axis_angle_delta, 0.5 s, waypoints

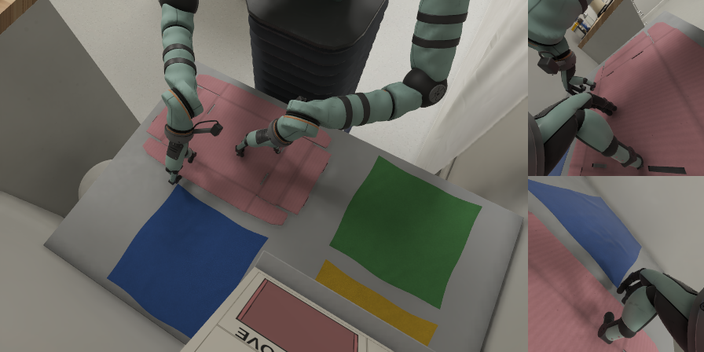R 553 -77 811, -7 0 -100, 100 1 -7, 23, tips 13 14 90, 14 64 92, 5 37 62. L 414 61 818, 0 0 -100, -51 86 0, 80, tips 13 7 104, 18 -86 105, 3 -86 105. Base. Camera 718 282 1598, -30 -21 -93, -51 86 -3

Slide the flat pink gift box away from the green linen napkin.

right position: 0.0 0.0 -0.5; rotation: 0.34 0.94 0.07 0.2; thumb: 0.0 0.0 0.0; index: 0.0 0.0 0.0; middle: 0.0 0.0 0.1
left position: 0.0 -0.1 -0.4; gripper: 8.0; thumb: 0.0 0.0 0.0; middle: 0.0 0.0 0.0
base: 0.0 0.0 0.0
